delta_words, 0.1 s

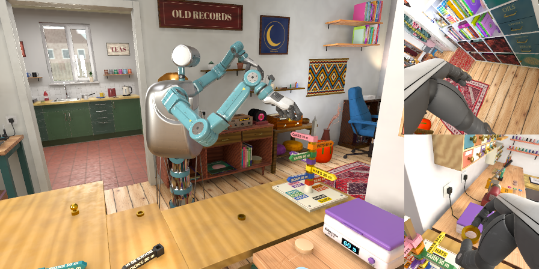R 345 200 908, 48 84 24, 45 0 -90, 15, tips 18 26 107, 17 66 108, 6 45 63. L 328 64 1590, 0 100 0, -99 0 11, 96, tips 15 12 123, 21 -106 124, 4 -106 125. Base. Camera 559, -1 26 97, 100 3 0

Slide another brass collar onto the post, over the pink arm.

R right 58 up 10 away 31 ccw 5 close 15t500505498i501493497m500500500 L right 0 tipaway 0 B500500500
